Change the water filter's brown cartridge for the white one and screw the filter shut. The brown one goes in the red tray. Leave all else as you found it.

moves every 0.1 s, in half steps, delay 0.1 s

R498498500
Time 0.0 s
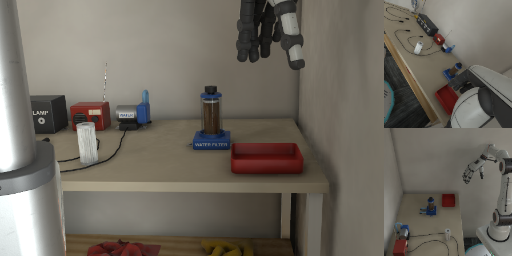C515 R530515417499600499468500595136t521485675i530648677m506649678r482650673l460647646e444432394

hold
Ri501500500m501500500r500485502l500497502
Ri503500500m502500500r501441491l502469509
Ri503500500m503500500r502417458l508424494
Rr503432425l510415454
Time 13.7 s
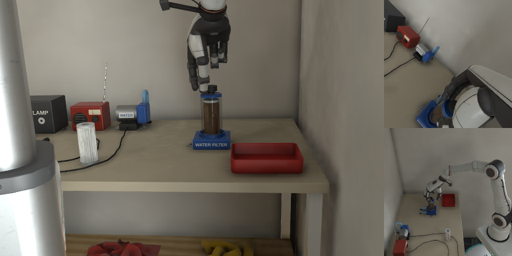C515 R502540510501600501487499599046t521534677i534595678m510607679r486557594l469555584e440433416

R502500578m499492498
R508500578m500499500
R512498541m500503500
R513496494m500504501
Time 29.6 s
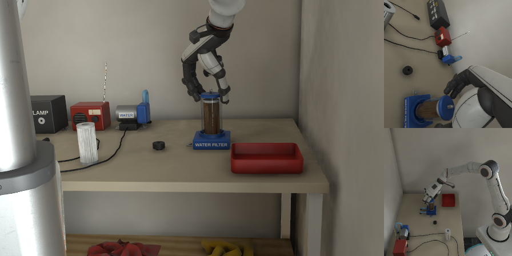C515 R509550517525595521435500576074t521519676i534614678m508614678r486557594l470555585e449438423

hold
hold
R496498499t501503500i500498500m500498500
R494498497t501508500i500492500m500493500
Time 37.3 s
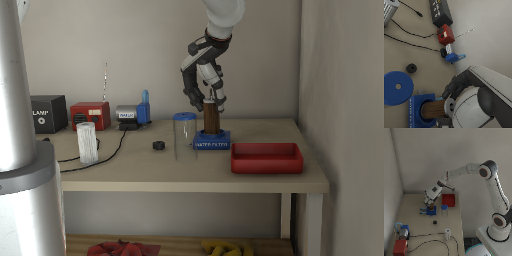C515 R509555517525594521435500576039t521535676i534595678m509596677r486557594l470555585e450439424

Rt500504499i499498499
Rt502520494i498491497m500492496r500501497l501501497
Rt503535488i497482494m499483493r500500496l501501496
R498496498t504539486i497480494m499481492r500500496
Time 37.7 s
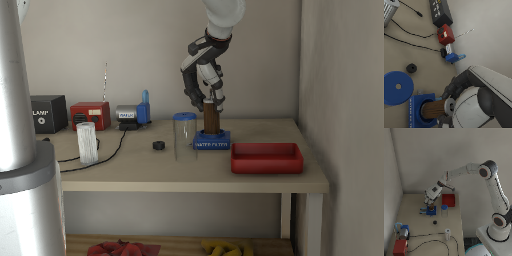C515 R509555517525594521435500576035t521538676i534594678m509595677r486557592l470556583e450439424

R498488498t504539486i497478493m499479492r500500496l501501496
R498480500t504539486r500500496
R498468500r500501496l501501497
R498458500r500501496l500501497
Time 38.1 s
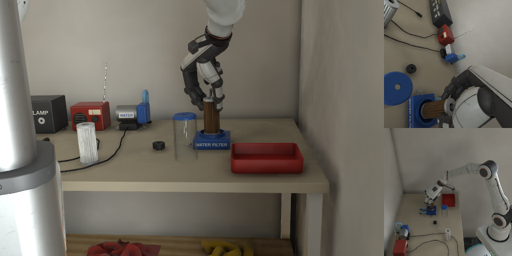C515 R509553517525594521435500576033t522538676i534593677m508593677r486557587l470557578e450439424

R498434498
R498424498r499501496l500501497
R500412498
R500408498r499501497l500501497
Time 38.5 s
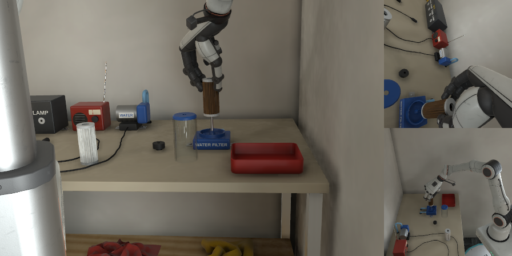C515 R508539517526594521435500576033t522538676i534593677m508593677r486558582l470558575e445436420

R498400498
R498400498r500502498
R501402494
R510410485500502502500
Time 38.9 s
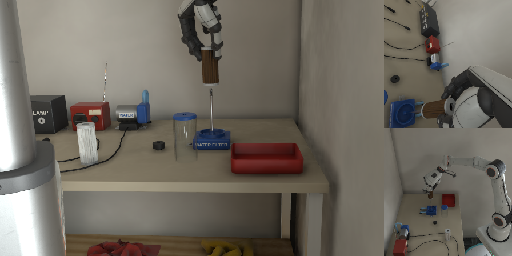C515 R509518516526594521435500576033t522538676i534593677m508593677r486560580l469559572e441433416

R527454460500510500500
R542504438500516500500
R547542429500516500500
R545558431500516500500
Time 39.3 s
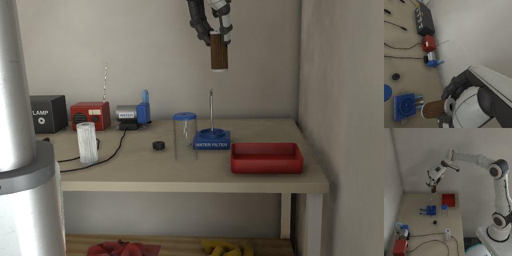C515 R517513505527594520443499582033t522538676i534593677m508593677r486560580l469559572e439432411

R543568432498516500500
R544566434498516500500
R542564436498514498500
R542564434498514498500
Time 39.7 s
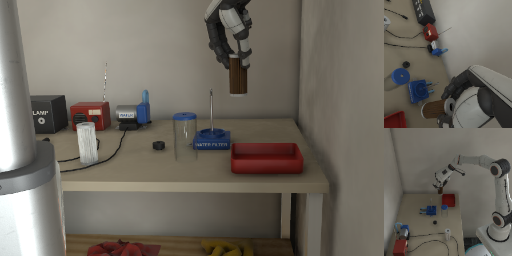C515 R526525492528595516452499588033t522538676i534593677m508593677r486560580l469559572e441432409

R542566434500516498500
R540562438500516498500
R535562445498514498500
R526556456498510500500
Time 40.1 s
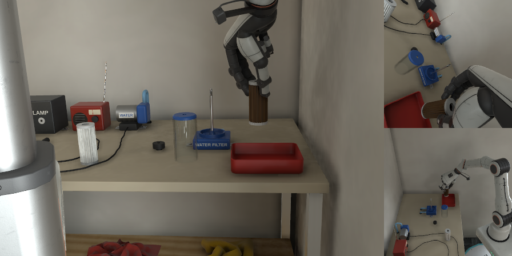C515 R535540478530594513462499592033t522538676i534593677m508593677r486560580l469559572e446433407

R515546474500506498500
R505532489500502498500
R498516498
hold
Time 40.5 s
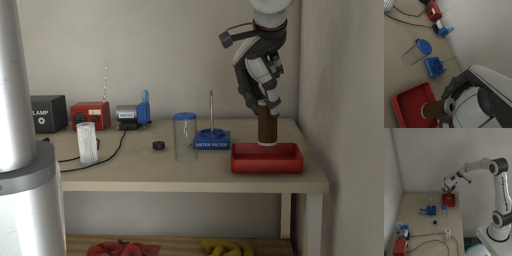C515 R539550473531594512465500594033t522538676i534593677m508593677r486560580l469559572e451435407

hold
hold
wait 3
R498498502
hold
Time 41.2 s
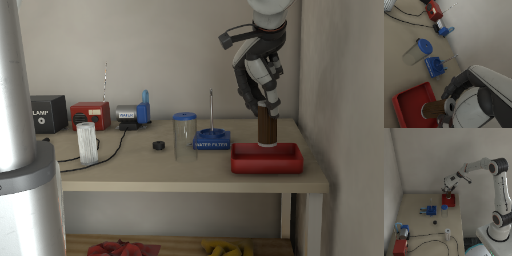C515 R539550473531594512465500594033t522538676i534593677m508593677r486560580l469559572e451435407

hold
hold
R498520498498500500500
R498540498
R498548500
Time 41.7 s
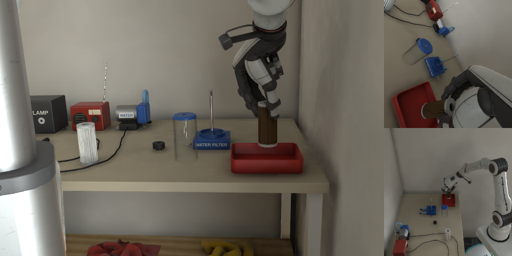C515 R539551473531595511465500594033t522538676i534593677m508593677r486560580l469559572e452436408

R498538500
R496532501500500500500
R496522501
R498512498
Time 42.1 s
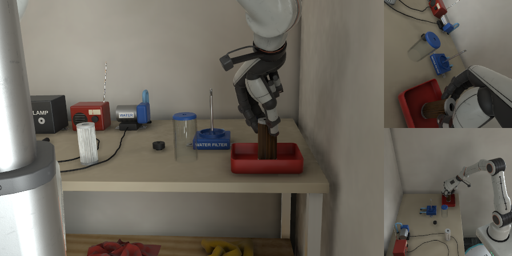C515 R539561474530595511465501594033t522538676i534593677m508593677r486560580l469559572e456438409

R498504498
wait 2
Rt501521494i498489497m500490496
R498502500t500501500i500499500m500499500
R498500500t500499500i500501500m500501500
R498498498t500499500i500502500m500502500
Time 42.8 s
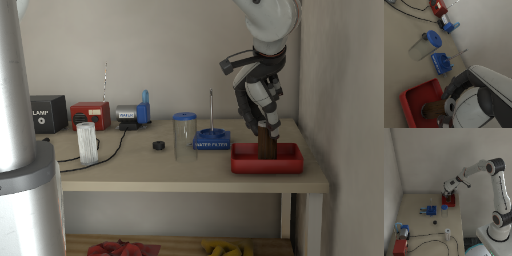C515 R539561474530595511465501594037t521536676i534593678m508594678r486560580l469559572e457438410

R498498498t500499500i500502500m500502500
R498496500t500498500i500503500m500502500
R498488500t501492500i500509500m500509500r500500504l500500503
R498478500t501489500i500512500m501512500r500498505l500498504
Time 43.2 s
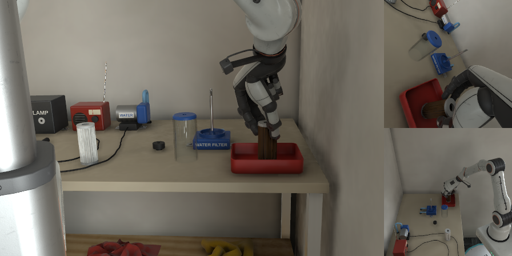C515 R539561474530595511465501594041t521534676i534597678m508597678r486560580l469559572e457438409

R496458501500502500500t500492500m501509500r500496506l501497508
R490438501r500498508l501498507
R466424505500510500500
R443428510500518500500r500501505l500500502
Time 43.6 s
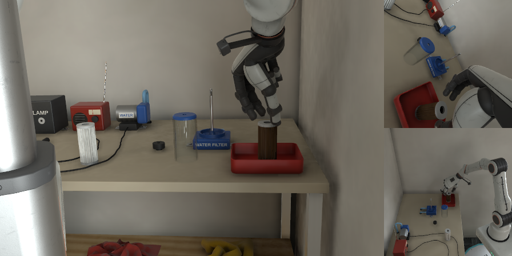C515 R537551474531595510467501594062t521525676i534608678m509608678r486557589l470556581e452436408

R417452515500526502500r500500503l500500502
R402478519500530502500r500500503
R396496520500532502500i499500500l501500502
R394500520500532502500l501499501
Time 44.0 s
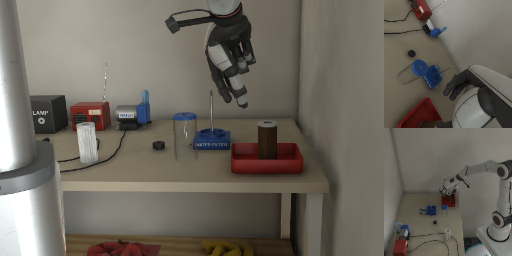C515 R519542477531595504487500599062t521525676i534608678m509608678r486557593l469556583e431429403

R405500517500528502500
R419500515500524502500
R429502514500522502500
R441502512500518502500
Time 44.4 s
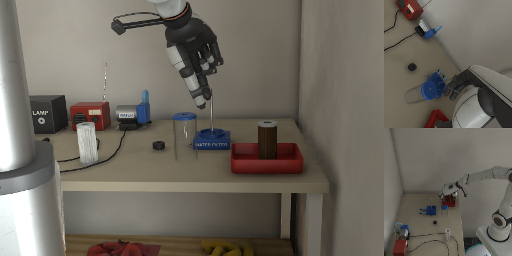C515 R500543480531595497509500600062t521525676i533608678m509608678r486557594l470555584e414427394

R455500508502514502500
R461500507502512502500
R461500507500512502500
R459500508500512502500
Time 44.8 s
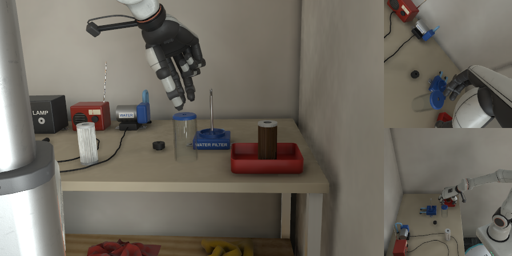C515 R489543481530595494521500598062t521525676i533608678m509608678r486557594l470555584e407428387

R461500509500512502500
R461500507500512502500
R463500507500512502500
R463500507500512502500
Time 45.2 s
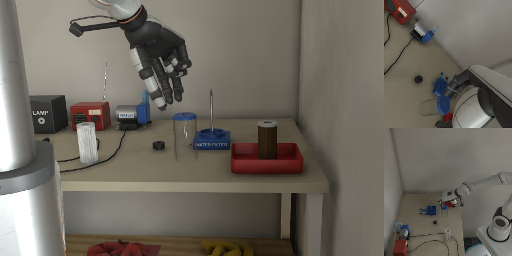C515 R480543483529595492529500596062t521525676i533608678m509608678r486557594l470555584e406429382

R463502509500512502500
R461502509500512502500
R451502509500516502500
R443502510500518500500
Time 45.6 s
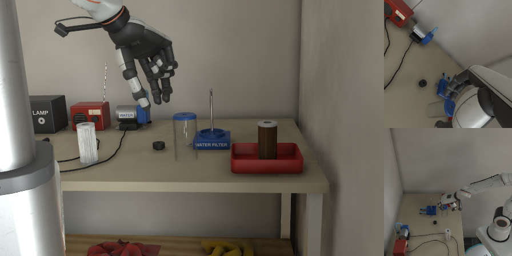C515 R473544484527596489537500593062t521525676i533608678m509608678r486557594l470555584e407429379

R439502512500520500500
R429504515500524502500
R412504518501528504500
R400504519498532502500
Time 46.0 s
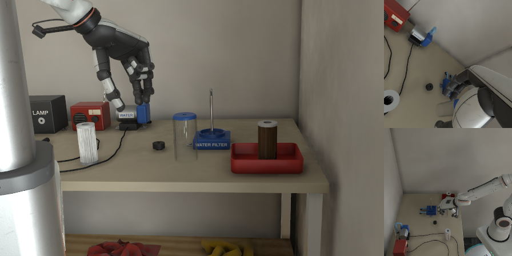C515 R458544486525596486553499585062t521525676i533608678m509608678r486557594l470555584e411429377

R397504518498532502500
R403506517499530504500
R411508516499528504500
R433514513497522504500
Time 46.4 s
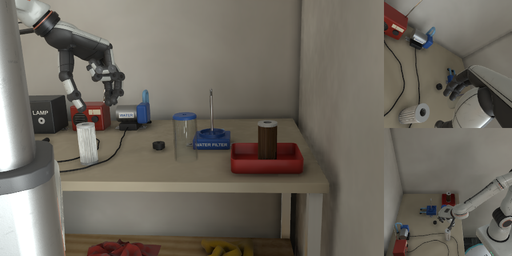C515 R434545490521596481573497569062t521525676i533608678m509608678r486557594l470555584e416427390

R463522507497512504500
R488520502
R498510498499502504500
hold
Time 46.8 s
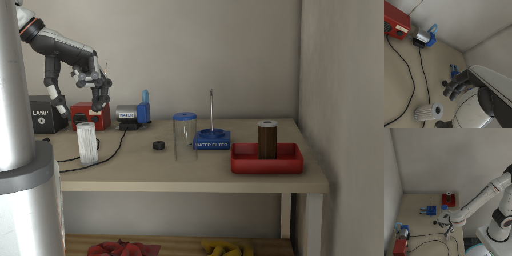C515 R429548491519596479577499564062t521525676i533608678m509608678r486557594l470555584e415427397

hold
hold
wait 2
R502500500
hold
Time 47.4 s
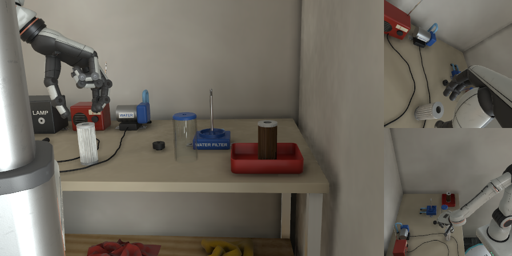C515 R429548491518596479577500564062t521525676i533608678m509608678r486557594l470555584e415427397

hold
R502502498
R505518495
R509536493
R505550493
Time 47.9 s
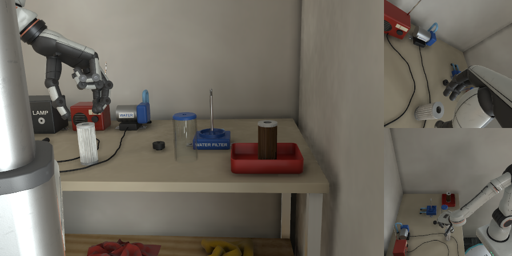C515 R430551490518596478577500564062t521525676i533608678m509608678r486557594l470555584e415427399

R502552498
R500544498
R500528500
R500512500
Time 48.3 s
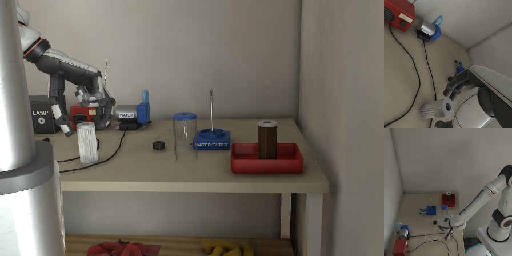C515 R430561490518596478577500564062t521525676i533608678m509608678r486557594l470555584e413428406

hold
hold
hold
Rt500505500i500495500m500495500
Rt500511500i500490500m500489500
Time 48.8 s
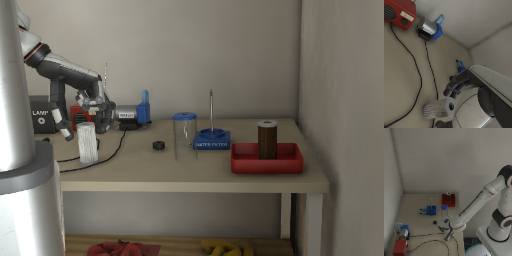C515 R430562490518596479577500564062t521525676i533608678m509608678r486557594l470555584e413428406

Rt500511500i500489500m500488500
Rt500510500i500489500m500488500
Rt500509500i500496500m500495500
Rt500499500i500501500m500500499
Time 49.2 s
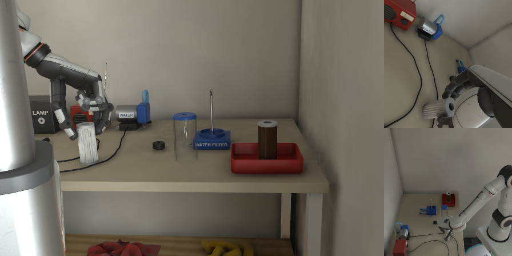C515 R430562490518596479577500564039t521536677i533596678m509595678r486557594l470555584e413428406

Rt501510497i499497499m500496498r500500498l500500498
Rt502522494i499489497m499489496r500500496l501500496
Rt503530491i498485496m499485495r500500496
Rr500500496l501501496
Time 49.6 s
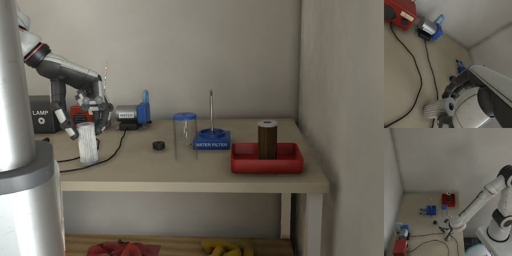C515 R430562490518596479577500564036t521538676i533596678m509595678r486557592l470555582e413428406

R502490498t503530491i498484496m500484494r500500496l501501496
R502476498r500500496
R502450500r500501496l500501497
R502424502r499501496l500501497
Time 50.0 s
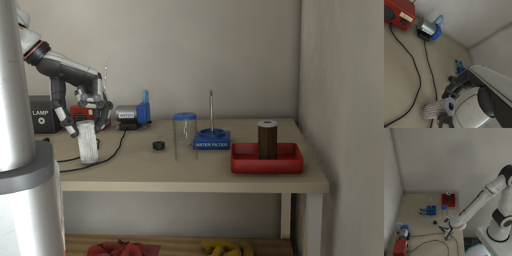C515 R430560490518596479577500564035t522538676i533594678m509594677r486557587l471556577e414427404

R513408504500492500500
R530406510500482500500r499501496l500501497
R548422514500472502500
R559444518500466502500
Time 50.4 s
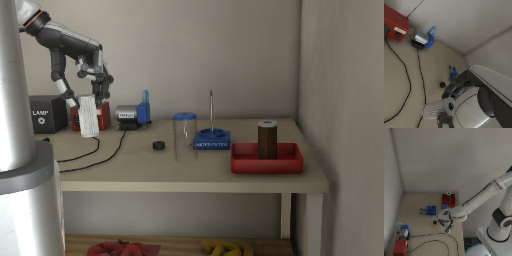C515 R433542491519596480572500569035t522538676i533594678m509594677r486558582l470558574e417427389

R565464520500464500500r500502499l500501499
R565478520500464500500
R565482520502462500500
R565484520502462500500t502530491r499502499
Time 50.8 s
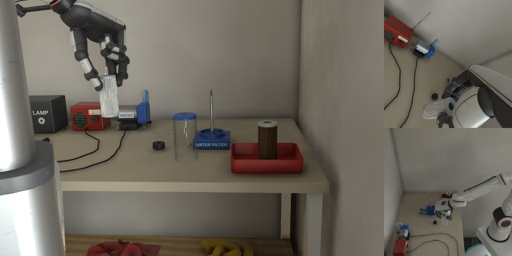C515 R449533496522596485548502588035t522538676i533594678m509594677r486560580l469559572e413429380

R561484518504466499500
R555486517504470501500
R548488514502474500500
R544490512502476500500
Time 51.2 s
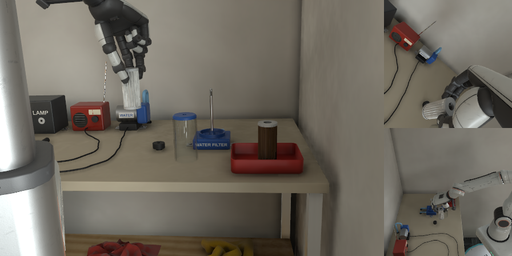C515 R460530500524597491527502596035t521538676i533594678m509594677r485561579l469559572e411428381

R544488512502476500500
R544488512502476500500
R544488512502474500500
R548490514500474500500
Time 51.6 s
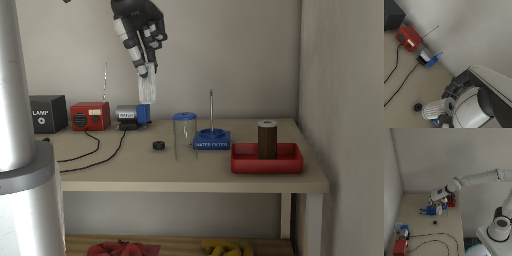C515 R469528503525597496509502600035t521538676i533594678m509594677r485561579l469559572e411428387

R550488513500472500500
R552486515500468502500
R561484518502466502500
R567484521502464500500
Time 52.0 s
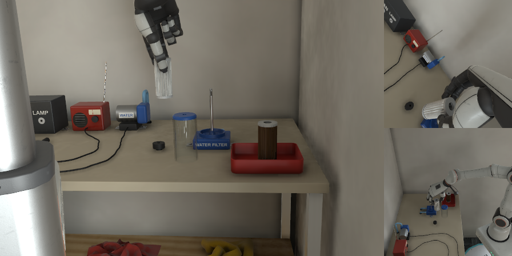C515 R480525507524597501487502599035t521538676i533594678m509594677r485561579l469559572e416427396

R569484519502462500500
R567484519500460500500
R567484519500462502500
R563484520500464502500
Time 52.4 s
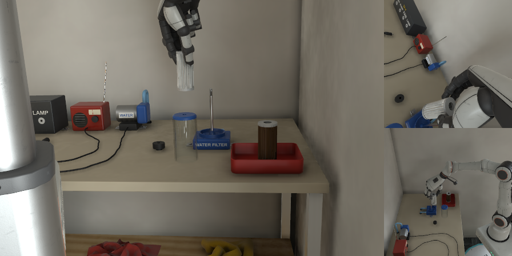C515 R494521512522597509460501591035t521538676i533594678m509594677r485561579l469559572e428429408

R559486516500468500500
R544490512500476500500
R529492508500482500500
R515494504500490500500
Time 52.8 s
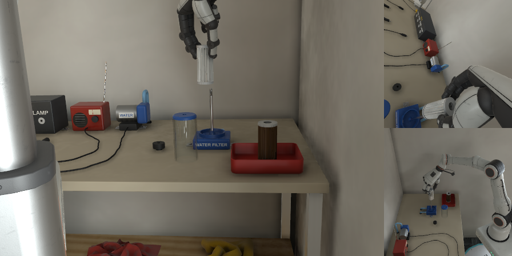C515 R507519516518597514439500579035t521538676i533594678m509594677r485561579l469559572e443434418

hold
R500498498
hold
hold
hold
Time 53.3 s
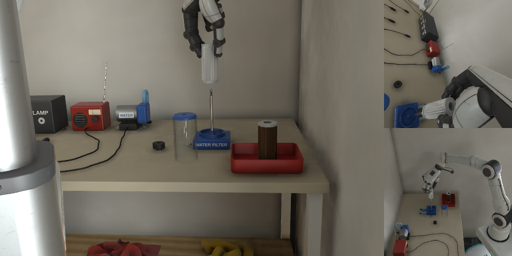C515 R509518517517597515435500576035t521538676i533594678m509594677r485561579l469559572e446436420

hold
R496496499
hold
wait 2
R496512501501500496500
